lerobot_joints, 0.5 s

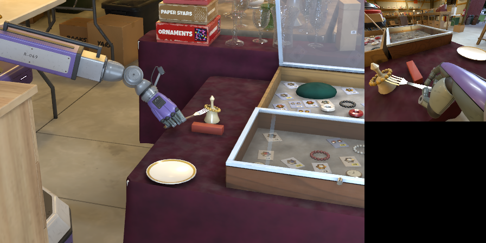R joints -19 73 63 -33 -32 101, 708 200 30, 40 48 -78, 71 -70 -7, 0, tips 17 38 103, 19 58 104, 6 33 85, -9 30 81, -17 30 69. Torso joints 441. Camera 1302 -1619 881, -28 87 -41, 95 31 -1
{"j1.pos": -19.5, "j2.pos": 73.5, "j3.pos": 62.5, "j4.pos": -32.7, "j5.pos": -31.7, "j6.pos": 100.7, "grip.pos": 0, "thumb_x.pos": 17.5, "thumb_y.pos": 38.1, "thumb_z.pos": 102.6, "index_x.pos": 19.5, "index_y.pos": 58.4, "index_z.pos": 103.6, "middle_x.pos": 6.0, "middle_y.pos": 32.6, "middle_z.pos": 85.4, "ring_x.pos": -9.2, "ring_y.pos": 29.8, "ring_z.pos": 81.5, "little_x.pos": -16.6, "little_y.pos": 30.1, "little_z.pos": 69.4, "t1.pos": 440.6}

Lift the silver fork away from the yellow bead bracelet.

{"j1.pos": -19.1, "j2.pos": 75.6, "j3.pos": 50.1, "j4.pos": -31.0, "j5.pos": -39.6, "j6.pos": 93.7, "grip.pos": 0, "thumb_x.pos": 17.6, "thumb_y.pos": 40.9, "thumb_z.pos": 100.5, "index_x.pos": 20.1, "index_y.pos": 54.0, "index_z.pos": 101.1, "middle_x.pos": 6.0, "middle_y.pos": 32.7, "middle_z.pos": 85.6, "ring_x.pos": -9.2, "ring_y.pos": 29.8, "ring_z.pos": 81.6, "little_x.pos": -16.7, "little_y.pos": 30.2, "little_z.pos": 69.6, "t1.pos": 440.6}
